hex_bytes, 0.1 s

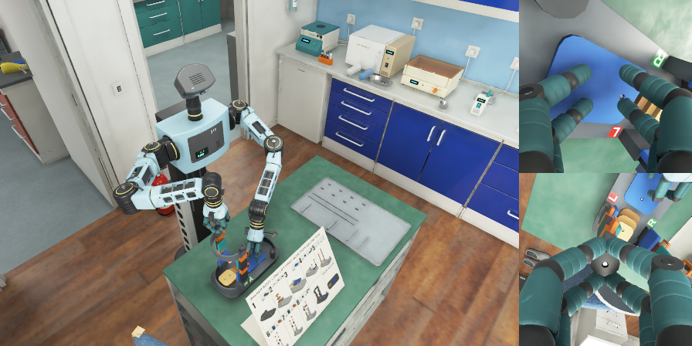R -165 1016 820, 0 100 0, 98 0 -22, 0, tips 19 -6 131, 19 8 131, -19 6 131, -19 -8 131. L -31 1253 853, -10 89 -44, -21 -45 -87, 24, tips 19 20 132, 19 -20 131, -19 -20 131, -19 20 131. Base. Camera 1314, 0 67 74, 100 1 0

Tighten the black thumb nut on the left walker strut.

8007FA7FE800801953FFF8018108028007F07FC8007F28018008127FD800800800800800800B6C800800800800800800800800800800800800800800800
